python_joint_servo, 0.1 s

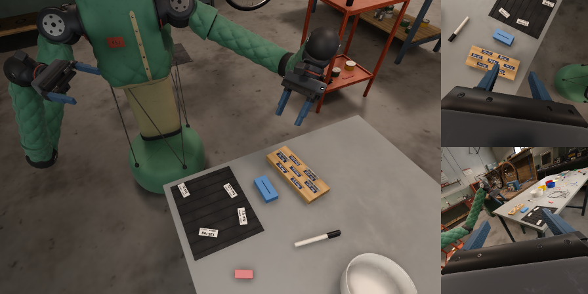R joints 31 26 -6 145 -115 69 13, 577 -100 274, 54 84 -7, 83 -55 -12, 110. L joints 41 53 -10 105 -95 99 -37, 760 447 159, 32 -48 -82, -91 -39 -12, 62. Torso joints 547. Camera 1269 131 691, -64 13 -75, 26 96 -5
right.servo_j([0.535, 0.456, -0.109, 2.522, -2.001, 1.200, 0.230])
right.gripper.move(0.110)
left.servo_j([0.722, 0.928, -0.172, 1.840, -1.650, 1.728, -0.647])
left.gripper.move(0.062)
torso.move(0.547)

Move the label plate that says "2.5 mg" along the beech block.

right.servo_j([0.534, 0.457, -0.108, 2.523, -2.001, 1.200, 0.230])
left.servo_j([0.830, 0.934, -0.377, 1.731, -1.618, 1.752, -0.716])
